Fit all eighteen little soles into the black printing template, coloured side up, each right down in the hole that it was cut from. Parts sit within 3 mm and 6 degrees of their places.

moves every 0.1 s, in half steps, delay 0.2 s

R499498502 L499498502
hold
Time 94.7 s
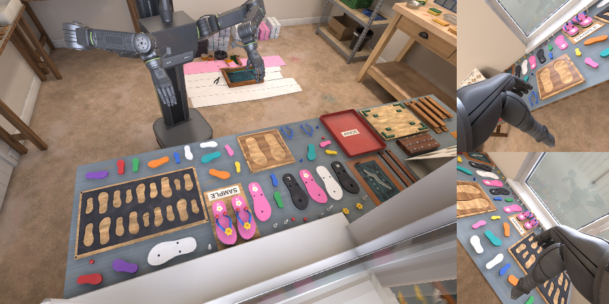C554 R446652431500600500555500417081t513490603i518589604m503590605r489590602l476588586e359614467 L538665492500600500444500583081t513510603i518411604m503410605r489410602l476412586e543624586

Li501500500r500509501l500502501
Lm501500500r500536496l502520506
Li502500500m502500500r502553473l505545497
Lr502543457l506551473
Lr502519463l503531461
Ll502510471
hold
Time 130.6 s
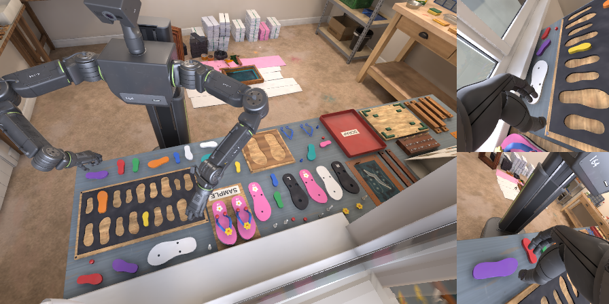C554 R362710380500600500558500582039t513513605i520565605m505565605r492534555l482532550e304637407 L478710331500600500552500586036t512485604i520436606m505436606r492466555l482467550e532635405

B496492511
B491482524
L496496505498500499500 B487472537
B483463548
B480456558
B478450566
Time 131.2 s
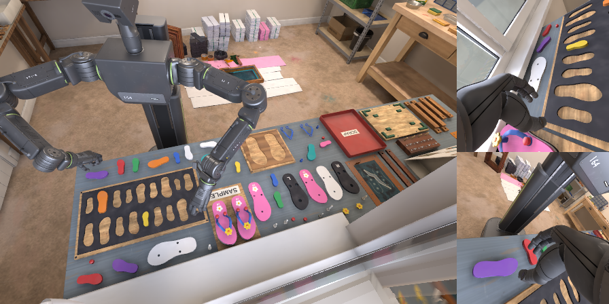C554 R362710380500600500551500586039t513513605i520565605m505565605r492534555l482532550e300637402 L481710341500600500545500589036t512485604i520436606m505436606r492466555l482467550e527635422

B477445573
L498500499 B475441577
B475439580
B475439580
B475441578
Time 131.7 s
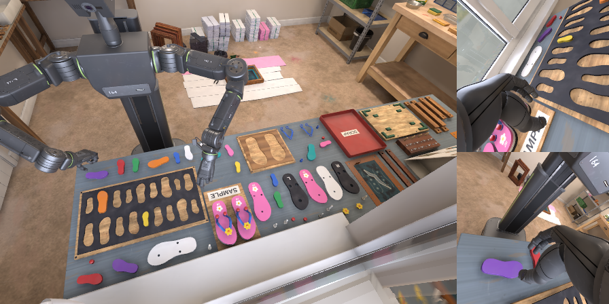C554 R358710380500600500527500596039t513513605i520565605m505565605r492534555l482532550e293637385 L483710373500600500521500598036t512485604i520436606m505436606r492466555l482467550e507635465

B476445573
B478450566
B481456558
B484464548
B488472537
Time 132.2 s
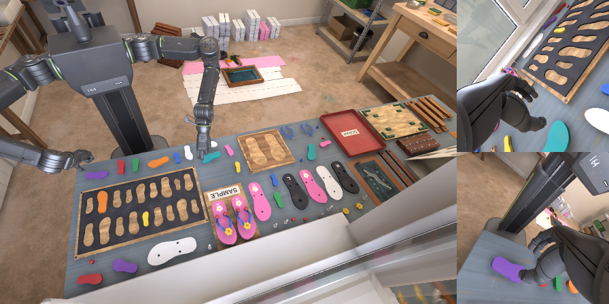C554 R355710380500600500503500600039t513513605i520565605m505565605r492534555l482532550e291637371 L478709403500600500496500600036t512485604i520436606m505436606r492466555l482467550e483635494

B491482525
B496491512
hold
hold
hold
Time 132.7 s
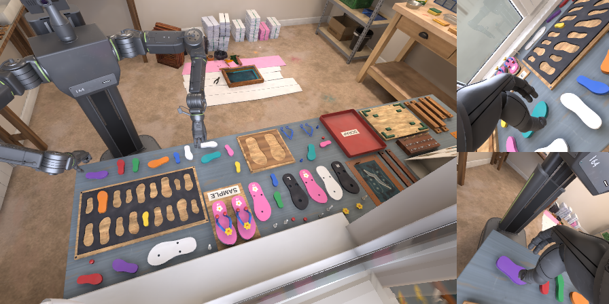C554 R353710379500600500491500600039t513513605i520565605m505565605r492534555l482532550e291637362 L473709417500600500484500599036t512485604i520436606m505436606r492466555l482467550e467635508

hold
hold
hold
hold
R499526502 L508502513
